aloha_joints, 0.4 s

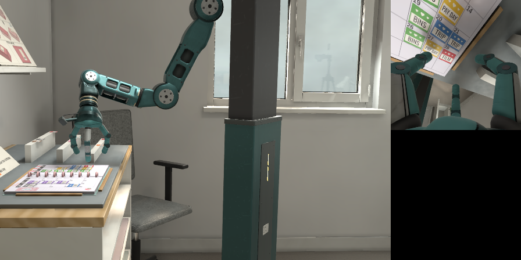R joints -44 19 89 34 -103 104, 344 311 928, 7 -10 -99, 63 -76 12, 94, tips 0 -61 153, 44 26 152, -46 26 153. Torso joints 794. Base. Camera -799 1478 1205, 52 -84 -12, -85 -53 2
[-0.765, 0.335, 1.551, 0.590, -1.804, 1.815, 0.63, 0.000, -0.061, 0.153, 0.044, 0.026, 0.152, -0.046, 0.026, 0.153, 0.794, 0.000, 0.000, 0.000]

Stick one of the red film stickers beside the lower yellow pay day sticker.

[-0.765, 0.335, 1.551, 0.590, -1.804, 1.815, 0.41, 0.000, -0.046, 0.153, 0.028, 0.016, 0.152, -0.029, 0.017, 0.153, 0.794, 0.000, 0.000, 0.000]
